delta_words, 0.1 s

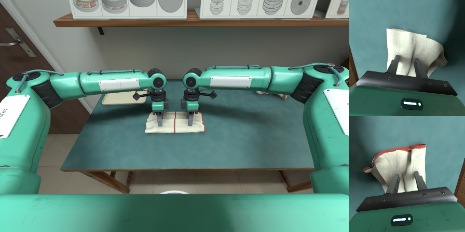R 75 485 376, 0 96 -26, 2 -26 -96, 42. L -69 485 373, 1 97 -26, -3 26 97, 42. Base. Head 0 50. Camera 1286, 0 77 64, 100 0 0

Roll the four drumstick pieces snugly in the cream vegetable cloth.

R down 2 away 3 tipnear 3 close 4 L down 3 away 2 tipnear 3 close 4 B500500500 E500499
